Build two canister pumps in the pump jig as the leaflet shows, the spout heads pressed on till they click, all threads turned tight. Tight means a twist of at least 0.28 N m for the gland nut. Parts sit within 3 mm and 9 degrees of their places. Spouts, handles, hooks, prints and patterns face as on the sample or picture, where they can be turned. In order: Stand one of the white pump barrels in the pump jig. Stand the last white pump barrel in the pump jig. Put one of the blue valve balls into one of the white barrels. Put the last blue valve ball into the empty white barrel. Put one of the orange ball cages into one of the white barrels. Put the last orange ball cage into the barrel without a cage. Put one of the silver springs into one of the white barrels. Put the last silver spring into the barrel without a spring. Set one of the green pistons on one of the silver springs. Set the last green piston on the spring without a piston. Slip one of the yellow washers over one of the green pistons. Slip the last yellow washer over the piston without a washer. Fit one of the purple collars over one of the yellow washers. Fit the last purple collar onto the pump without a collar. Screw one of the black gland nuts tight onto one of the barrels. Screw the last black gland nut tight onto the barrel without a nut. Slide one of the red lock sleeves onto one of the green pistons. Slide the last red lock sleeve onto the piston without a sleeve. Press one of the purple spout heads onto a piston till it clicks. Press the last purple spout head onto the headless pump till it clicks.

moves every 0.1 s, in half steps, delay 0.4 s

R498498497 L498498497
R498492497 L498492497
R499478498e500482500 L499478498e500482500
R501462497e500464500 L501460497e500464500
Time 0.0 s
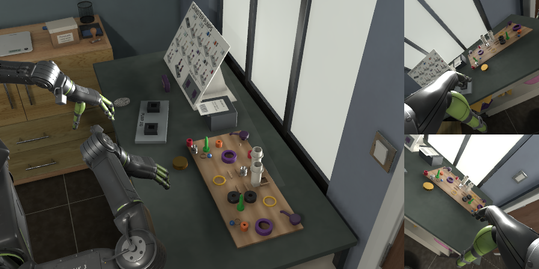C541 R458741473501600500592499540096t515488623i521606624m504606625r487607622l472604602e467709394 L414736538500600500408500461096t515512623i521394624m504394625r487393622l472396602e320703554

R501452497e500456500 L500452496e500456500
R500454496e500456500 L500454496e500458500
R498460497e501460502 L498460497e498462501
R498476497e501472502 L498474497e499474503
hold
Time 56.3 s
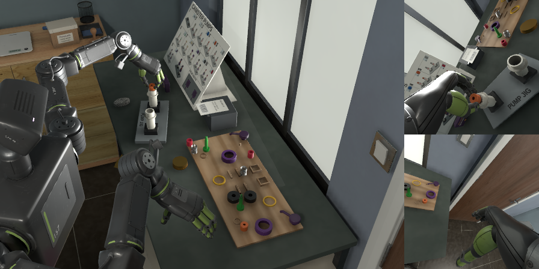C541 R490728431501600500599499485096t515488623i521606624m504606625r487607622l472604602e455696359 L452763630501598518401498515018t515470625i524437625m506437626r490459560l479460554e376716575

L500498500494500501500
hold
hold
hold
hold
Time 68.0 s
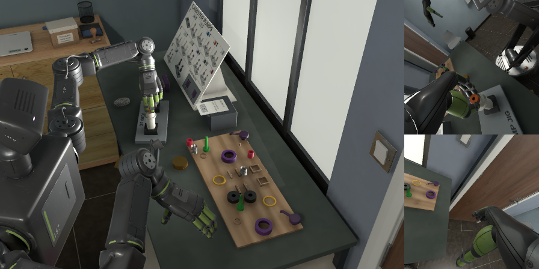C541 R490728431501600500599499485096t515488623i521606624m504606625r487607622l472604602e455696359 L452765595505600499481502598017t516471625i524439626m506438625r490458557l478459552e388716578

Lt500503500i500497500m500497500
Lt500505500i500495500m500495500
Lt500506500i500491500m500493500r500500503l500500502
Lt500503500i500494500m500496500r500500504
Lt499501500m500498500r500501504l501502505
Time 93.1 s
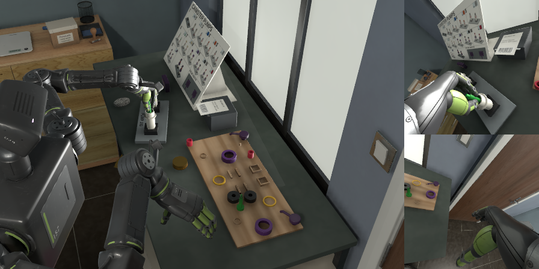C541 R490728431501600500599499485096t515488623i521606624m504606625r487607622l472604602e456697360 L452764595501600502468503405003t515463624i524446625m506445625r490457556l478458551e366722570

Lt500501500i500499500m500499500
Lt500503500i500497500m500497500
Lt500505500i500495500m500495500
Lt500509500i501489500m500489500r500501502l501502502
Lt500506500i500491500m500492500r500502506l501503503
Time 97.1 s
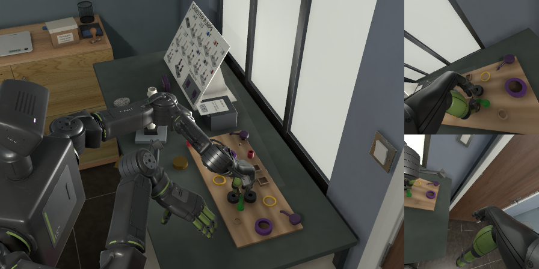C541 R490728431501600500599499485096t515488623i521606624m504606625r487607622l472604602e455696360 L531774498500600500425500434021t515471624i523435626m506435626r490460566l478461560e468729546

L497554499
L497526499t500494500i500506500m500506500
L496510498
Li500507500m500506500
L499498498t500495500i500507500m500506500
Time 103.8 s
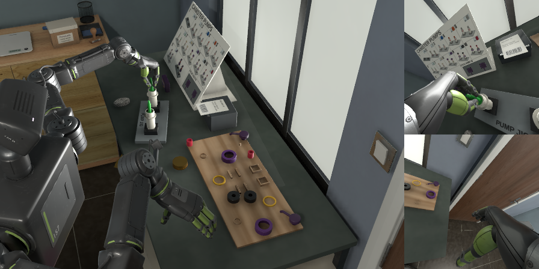C541 R490728431501600500599499485096t515488623i521606624m504606625r487607622l472604602e455696360 L451763630504600500425503434002t515463624i524446626m506445625r490458556l478459551e369723572

L499510498
L499508498
hold
hold
hold
L499500498
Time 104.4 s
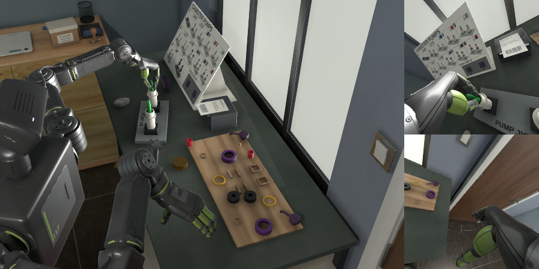C541 R490728431501600500599499485096t515488623i521606624m504606625r487607622l472604602e455696360 L451764630504600500425503434002t515463624i524446626m506445625r490458556l478459551e369723572

L499498498t501492498i498505498m500504498r500499500
Lt500497499i499502499m500502499r500499500
Lt500501500i500499500m500499500r500501500
Lt500503500i500497500m500497500r500501500
Lt500505500i500495500m500495500
Lt500510500i501486500m500489500r500501504l501502502
Lt500506500i500489500l501502505
Li499494500m500495500r500501507l500501504
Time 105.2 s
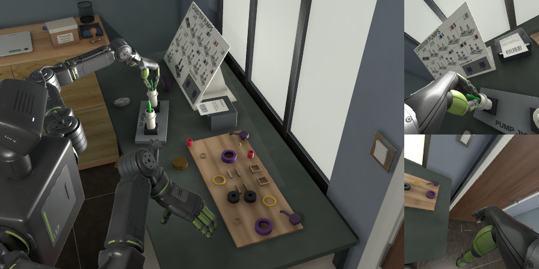C541 R490728431501600500599499485096t515488623i521606624m504606625r487607622l472604602e455696360 L451764630504600500425503434004t515464624i524446626m507444625r490457556l478459551e369723572

L501492497l500501503
L501468497m500501500r500500504l500499503
L501444497i500501500r500500502l500500503
L499436498r500500502
L499438498l500500502
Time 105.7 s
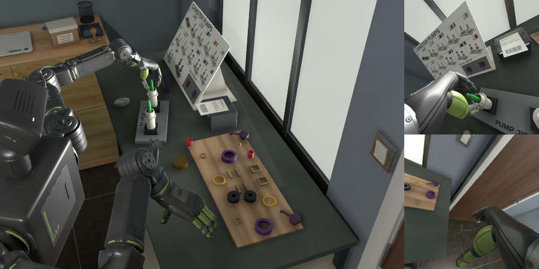C541 R490728431501600500599499485096t515488623i521606624m504606625r487607622l472604602e455696359 L451764630503600500425503434024t515472624i524433626m507433625r490459561l479461555e369723572

L501462497l501500501
L499486498l501500501
hold
L499498498
hold
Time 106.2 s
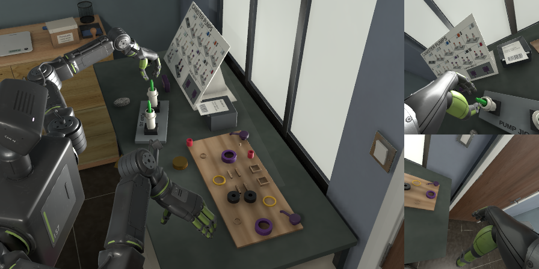C541 R490728431501600500599499485096t515488623i521606624m504606625r487607622l472604602e455696359 L451752630504600500425503434023t515472624i524434626m507434625r490460566l478461558e370719572

Lt500504501i500494501m499504498
Lt499516503i497481503m499516486
Lt499530501i497469500m499520469
Lt500533498i494469497m500518460
Lt501524496i494479495m501507469
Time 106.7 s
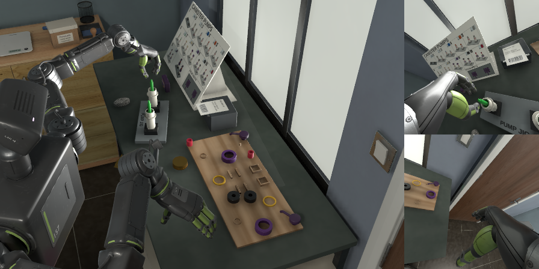C541 R490728431501600500599499485096t515488623i521606624m504606625r487607622l472604602e455696359 L451750630504600500425503434023t515472624i524434626m506434625r490460566l479461559e370719572

Lt501513497i495490497m501501482
Lm500499492
Lm500499496
Lm500500498
L501496494t500489502i500506502
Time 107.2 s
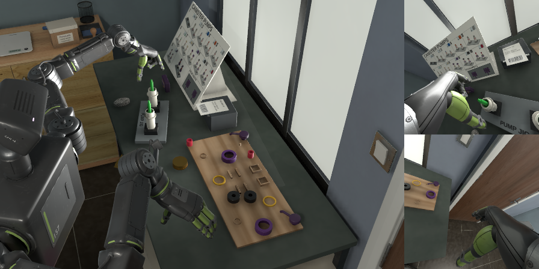C541 R490728431501600500599499485096t515488623i521606624m504606625r487607622l472604602e455696359 L451750630503600500425503434067t515509624i517397625m506457580r490460566l479461559e370719572

L514494477t500483501i500511502
L532492457t500485499i500512501e508500505
L550498436t500490494i500511497e513500506
L562508422t500490487i500510491e522498510
L569514413t500490485i500513483
L567516414t501489496i500510497m500500499r500500499
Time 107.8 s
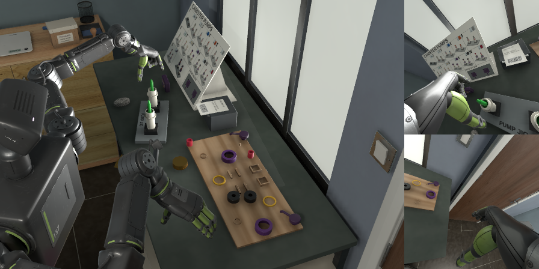C541 R490728431501600500599499485096t515488623i521606624m504606625r487607622l472604602e455696359 L453750628504600500425503434059t515503625i515400626m506457574r490460566l479461559e370719572

L565518415t500501500i500501496m500500499r500501500
L564518416501500502500t499500499i500501499
L565520415t500490494i502512494m500500498r500500498l500500499
L567520414t501477491i503522492m500500497r500500497l500500497
L566520417t500501500i500498500m500500501r500500501l500500501
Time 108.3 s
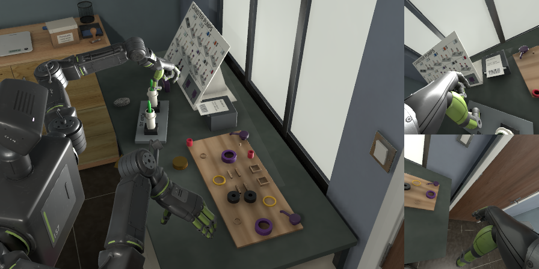C541 R490728431501600500599499485096t515488623i521606624m504606625r487607622l472604602e455696359 L468752610503600500425503434033t516486611i515420613m506457574r490460566l479461559e376718575

L565520415t500510499i499489498r500500502l500500501
L565522415
L564522416l500500501
L564522416
L562522417t500501500
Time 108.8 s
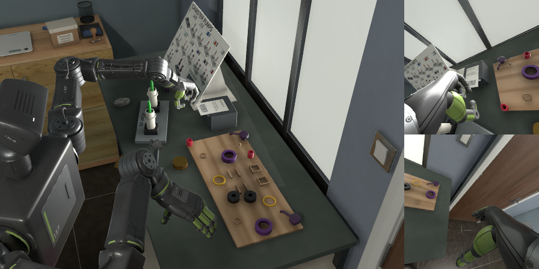C541 R490728431501600500599499485096t515488623i521606624m504606625r487607622l472604602e455696360 L489759586502600501425502434009t516470607i517436609m506457572r490460564l479461558e392716579

L564524416500500500500
L562524417
L562522417e595514467
L564524416e594512459
L565524418500500500500e592512451
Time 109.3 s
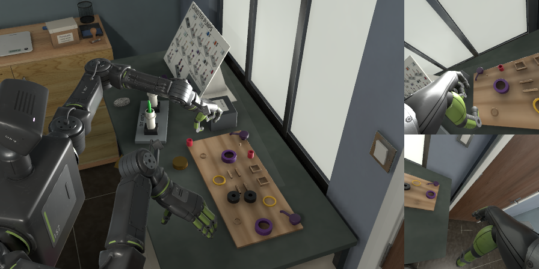C541 R490728431501600500599499485096t515488623i521606624m504606625r487607622l472604602e455696360 L507766563502600500425502434030t516484607i516422608m506457574r490460566l478461560e417718579

L562526417e585512448
L562526417e581514441
L560526418
L562526417
L560530418
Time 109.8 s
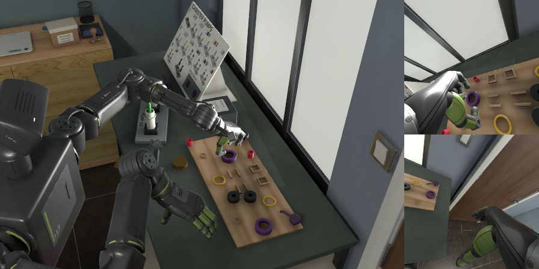C541 R490728431501600500599499485096t515488623i521606624m504606625r487607622l472604602e455696360 L524772543501600500425501434030t516484607i516422608m506457574r490460566l478461560e443722569

L561530420
L555532426500500500500
L543530441
L527526460
L512514481
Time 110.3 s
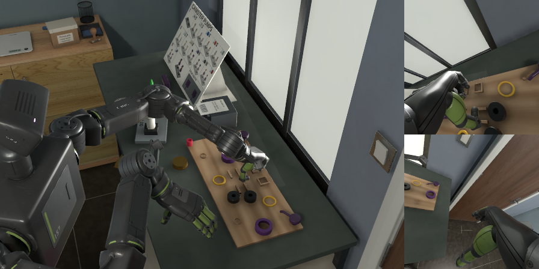C541 R490728431501600500599499485096t515488623i521606624m504606625r487607622l472604602e455696360 L544782519501600500425500434030t516484607i516422608m506457574r490460566l478461560e464727550

hold
hold
hold
hold
hold
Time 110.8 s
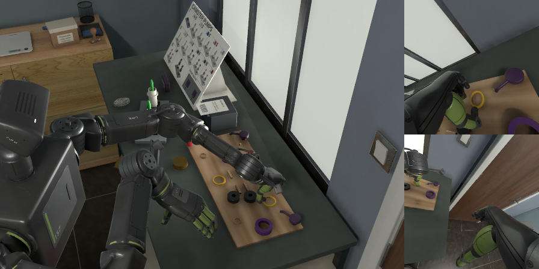C541 R490728431501600500599499485096t515488623i521606624m504606625r487607622l472604602e455696360 L555790505500600500425500434030t516484607i516422608m506457574r490460566l478461560e474732535

L498516497
L498534497500502500500
L496534498e502510492
L497522499
hold
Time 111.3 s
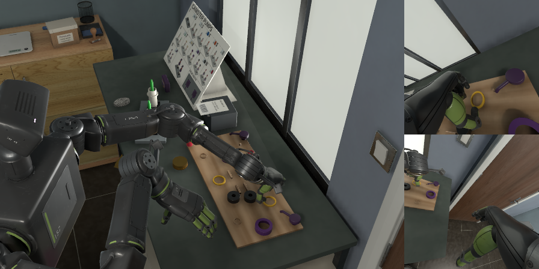C541 R490728431501600500599499485096t515488623i521606624m504606625r487607622l472604602e455696360 L556790505501600500425500434030t516484607i516422608m506457574r490460566l478461560e474732535

L497500499
hold
Lt500495500i500504500
L497498499
Li501505500
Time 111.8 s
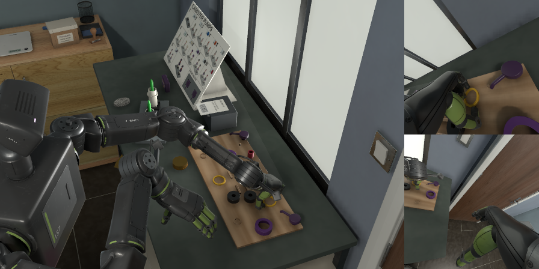C541 R490728431501600500599499485096t515488623i521606624m504606625r487607622l472604602e455696360 L555797505500600499424500435030t516484607i516422608m506457574r490460566l478461560e474734534

hold
Lt500499499i500503499l501500499
Lt500497499i500503499m500500497r500499498l501500498
L496486500i500504499r500500497l501500497
L491466505t501496499m500500497r500500497
L479448523499502498500t501496499i501504499m500500497r500500497l500500498
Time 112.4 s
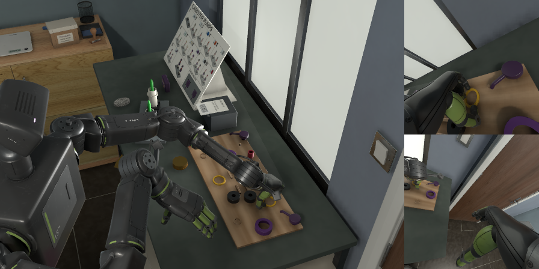C541 R490728431501600500599499485096t515488623i521606624m504606625r487607622l472604602e455696360 L555797505500600499424500435025t516481607i517426608m506457574r490460566l478461560e474734534

L460440546496506498500t501495499i501505499m500500497l500500498
L445442567496506498500i501506498m500500497r500500497l500500498
L438448575496506498500t500494499i501507498m500500497r500499497l500499498
L436456575497506499500t500492498i501508497m500500497l500499498
L437460576497506499500e427474576
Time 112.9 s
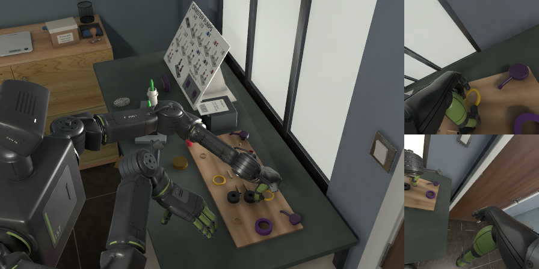C541 R490728431501600500599499485096t515488623i521606624m504606625r487607622l472604602e455696360 L554791507501600499424500435024t517480607i516426608m506456570r490460563l479461557e472732538

L435464578497506499500t500491497i501509497m500499498r500499498l500499498
L435466578497508499500
L433466579497508499500
L433468581497506499500m500499498r499499498l500499499
L433470581496506498500
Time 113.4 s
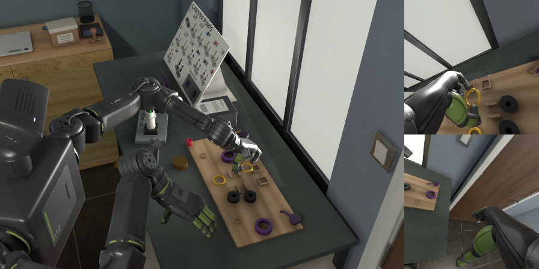C541 R490728431501600500599499485096t515488623i521606624m504606625r487607622l472604602e455696360 L535777530504600496420500440024t517480607i516427608m506456565r490459559l478459553e454725561

L433472579496506498500
L433472579497506499500
L433474579497506499500
L433474581496506498500e404492512
L433476581496506498500
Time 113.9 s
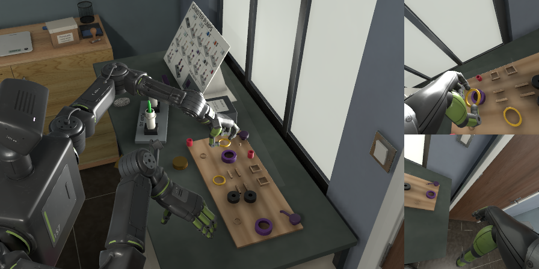C541 R490728431501600500599499485096t515488623i521606624m504606625r487607622l472604602e455696360 L517769552505600493416500445025t517480607i516427608m506455563r490458556l478458551e427720576

L433478581497506499500
L433478581497506499500
L433478581496506500500
L433478581497506499500e437508489
L433478581496506498500
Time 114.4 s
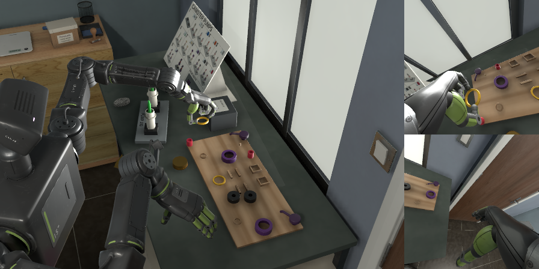C541 R490728431501600500599499485096t515488623i521606624m504606625r487607622l472604602e455696359 L499763574507599489413500450025t517480607i516427608m506455563r490458556l478458551e400717580

L432480580496506498500
L431482582497508499500
L431482582497508499500
L434484580497506499500
L433486581497506499500
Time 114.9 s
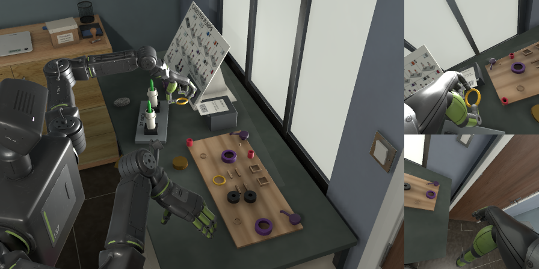C541 R490728431501600500599499485096t515488623i521606624m504606625r487607622l472604602e455696359 L480758596507599485411500455025t517480607i516427608m506455563r490458556l478458551e382717577

L437490576497506499500
L441492572497506499500
L450502556500506500500
L466514540500504500500
L479530523t499491498
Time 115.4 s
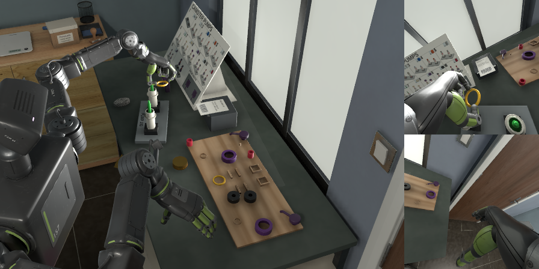C541 R490728431501600500599499485096t515488623i521606624m504606625r487607622l472604602e455696359 L463754617508598482408500460025t517480607i516427608m506455563r490458556l478458551e376719575

L491544508
L497548499
L501546497
L501534497
L499514498
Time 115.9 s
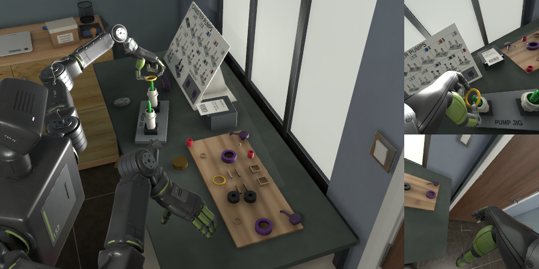C541 R490728431501600500599499485096t515488623i521606624m504606625r487607622l472604602e455696359 L451757631508598480407500464025t517480607i516427608m506455563r490458556l478458551e378722576

hold
L498496497
hold
L499500498
L501504502502500499500
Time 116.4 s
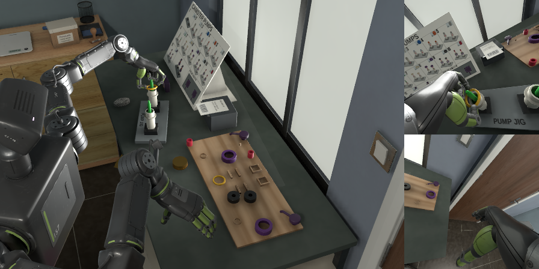C541 R490728431501600500599499485096t515488623i521606624m504606625r487607622l472604602e455696359 L451768631508598480407500464025t516480607i516427608m506455563r489458556l478458551e378725575

L503506501
L501504497502500499500
L500502493
L501502490
L500502493504500502500
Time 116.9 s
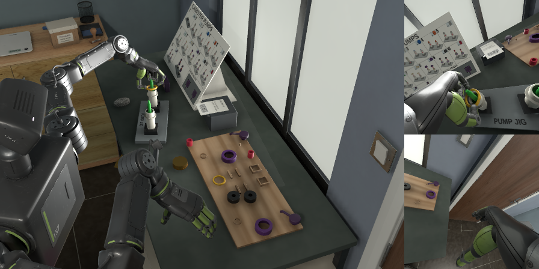C541 R490728431501600500599499485096t515488623i521606624m504606625r487607622l472604602e455696359 L451769632508598481407501464025t516480607i516427608m506455563r490458556l478458551e378725575

L500502496512500504500
L501502497518500506500
L499502498518500506500
L499502498512500504500
L501500497506500501500t499494498i501507498r500499499l500500499
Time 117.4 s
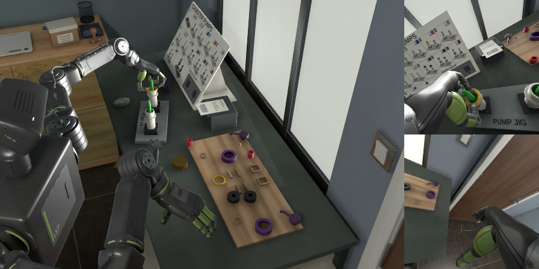C541 R490728431501600500599499485096t515488623i521606624m504606625r487607622l472604602e455696359 L452770631507598484407501464025t516480607i516427608m506455563r490458556l478458551e377726575

Lt499496498i501505498r500499500l501501500
Lm500501501r500500501
Lm500501502l501501501
L499502498493500500500t500496499
L500508500478500499500
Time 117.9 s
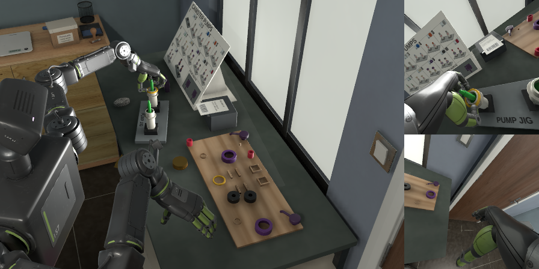C541 R490728431501600500599499485096t515488623i521606624m504606625r487607622l472604602e455696359 L452771631503600495407501464025t516480607i516427608m506455563r490457556l478458551e374724574

L501510502476502499500t500498499i501503499
Lt500500499i500500501m500500499
L499498498497500499500t499502500i500498500
Lt498504501i499495500
Lt499504501m500500502r500501502l500501501
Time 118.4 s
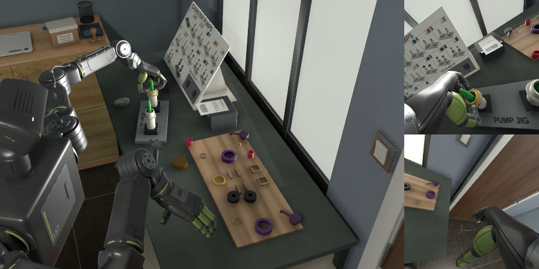C541 R490728431501600500599499485096t515488623i521606624m504606625r487607622l472604602e455696359 L452773631504599484407498464024t516480607i517427608m506456565r490457557l478459552e377725575

Lt500503500m500501506r500502504l500501504
Lt501501500m500500506r500501503l500501503
Lm500500506r500500502
L501482497t501500500m500500505r500500502l500500502
L500456496
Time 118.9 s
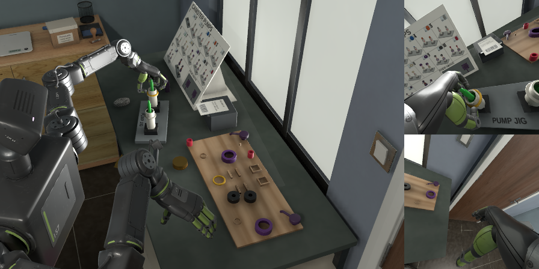C541 R490728431501600500599499485096t515488623i521606624m504606625r487607622l472604602e455696359 L452773631504598481406497465030t514484607i516422608m506456565r490458558l478459553e379726576

L500428493500502500500m500500502r500500502
L503410489500504500500r500500502l501500502
L520422467503512501500r500500502
L539460434503522501500r500500502
L552492412503528501500r500500502l500500501
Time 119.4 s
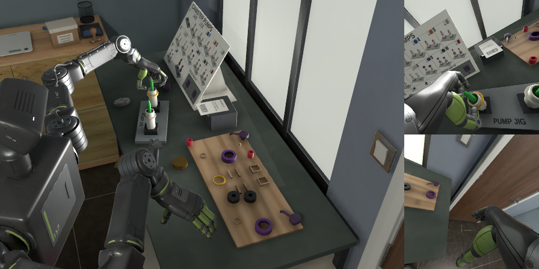C541 R490728431501600500599499485096t515488623i521606624m504606625r487607622l472604602e455696359 L452767631504598481406497465031t516485607i516422608m506456573r490459562l478460557e379725576

L554508408504530500500
L556516407504530500500r500501501
L554518408504530500500l501501501e517512504
L553520406504530500500
L552522409503530498500
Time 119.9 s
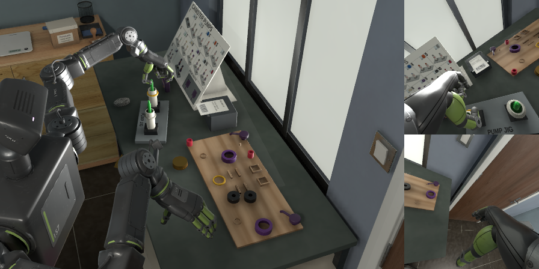C541 R490728431501600500599499485096t515488623i521606624m504606625r487607622l472604602e455696359 L460755619501599483402498479031t516485607i516421608m506456574r490459565l478460558e379720576

L552526409503530498500
L552526409503530498500
L551526410503530498500
L551528410503528498500
L552530409505528497500
